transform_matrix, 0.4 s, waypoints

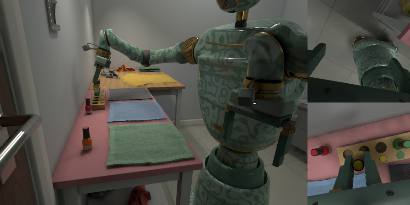R 523 -475 934, 32 -10 -94, -33 -94 -1, 18. L 380 250 908, -1 0 -100, 0 -100 0, 110. Base. Camera 764 450 1132, -50 -80 -32, -85 53 2
right matrix: 0.887 -0.331 0.320 0.523 -0.315 -0.943 -0.104 -0.475 0.337 -0.009 -0.942 0.934; gripper: 0.018
left matrix: 1.000 0.000 -0.010 0.380 0.000 -1.000 0.000 0.250 -0.010 0.000 -1.000 0.908; gripper: 0.110
base: 0.000 0.000 0.000

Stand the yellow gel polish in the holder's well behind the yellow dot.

right matrix: 0.889 -0.328 0.320 0.512 -0.310 -0.945 -0.108 -0.528 0.338 -0.003 -0.941 0.899; gripper: 0.016
left matrix: 1.000 0.000 -0.009 0.380 0.000 -1.000 0.001 0.250 -0.009 -0.001 -1.000 0.908
